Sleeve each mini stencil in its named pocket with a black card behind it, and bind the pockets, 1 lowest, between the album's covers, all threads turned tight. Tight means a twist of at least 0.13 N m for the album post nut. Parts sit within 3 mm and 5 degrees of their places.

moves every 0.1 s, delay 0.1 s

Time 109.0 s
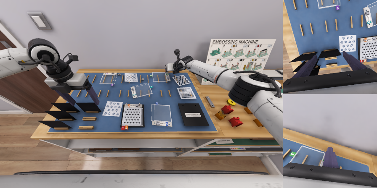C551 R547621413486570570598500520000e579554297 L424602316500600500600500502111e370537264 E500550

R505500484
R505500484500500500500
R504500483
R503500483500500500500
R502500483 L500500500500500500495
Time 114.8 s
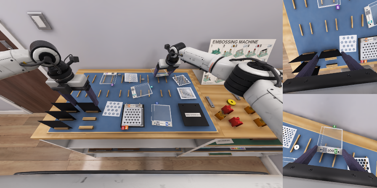C551 R534617394490591541598502519106e573545300 L424603316501600500600499502099e370536264 E500550

R503493467502500500500
R502498463502501500500
R502501461502501500500e533493484
R503501460502501500500e531493483
R503501460503501501500
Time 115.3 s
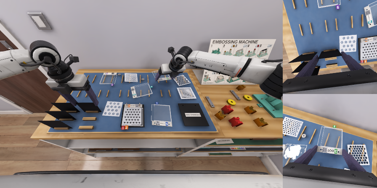C551 R535614376491589545598501518106e593541293 L424603316501600500600499502099e370536264 E500550

R502502461503501500500
R502501461502501500500
R502501461502501500500
R503503463503501500500
R503504466503501500500e513503487
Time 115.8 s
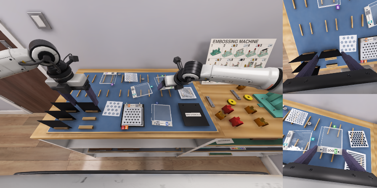C551 R537614355491586551599501516106e607540284 L424603316501600500600499502099e370536264 E500550

R502507474e509501491
R501510483501500500500
R500510492
R500507498
R500504500
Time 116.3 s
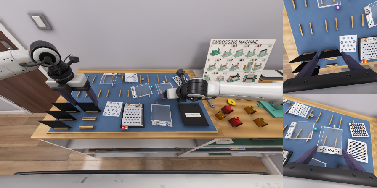C551 R538618342492584554599500515106e612543279 L424603316500600500600500502099e370536264 E500550

hold
hold
hold
R500502500
R500504500
R500506500
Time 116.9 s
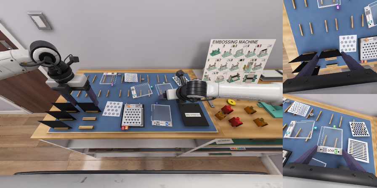C551 R538620342492584554599500515106e612544279 L424603316500600500600500502099e370536264 E500550

R500506500
R500505500
hold
R499501500
hold
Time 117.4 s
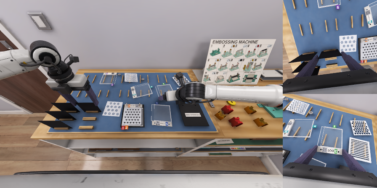C551 R538622342492584554599500515106e611545279 L424603316500600500600500502099e370536264 E500550

hold
R500500500
R500500500500500500518
hold
hold
hold
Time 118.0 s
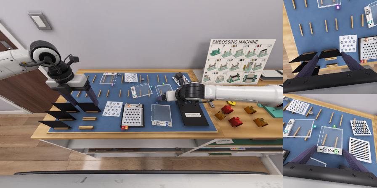C551 R538622342492584554599500515124e611545279 L424603316500600500600500502099e370536264 E500550

hold
R500497500 L500498500
R500493501 L500495500
R499485505498500500500 L500489500
R499479510494500499500 L500486500
R497475519490500498500 L500487500
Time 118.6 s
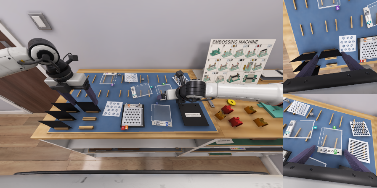C550 R538619343492584553599500515124e611544280 L424601316501600500600499502099e370536264 E500550

R495475526487500498500 L500490500
R495482524488500498500 L500494500
R496492517491500499500
R498499509495500500500
R499504503
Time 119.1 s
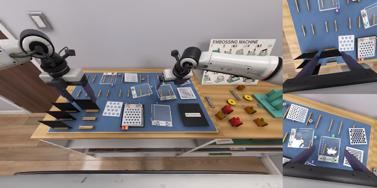C551 R536609354495593535599500515124e601536288 L424596316501600500600499502099e370534264 E500550

R500504501500500500500
hold
hold
hold
hold
R500505500
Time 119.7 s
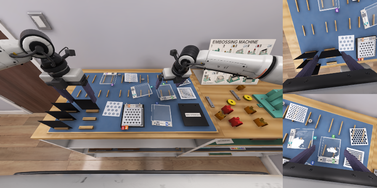C551 R536610355494594534599500515124e600537289 L424596316500600500600500502099e370534264 E500550

R500511500e500501500
R500518500
R500521500
R500521500
R500517501
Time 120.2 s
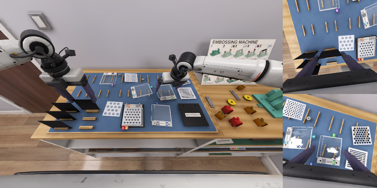C550 R536616355495594534599500515124e599539289 L424596316500600500600500502099e370534264 E500550

R500511500
R500506500
hold
hold
R500500499500500499484
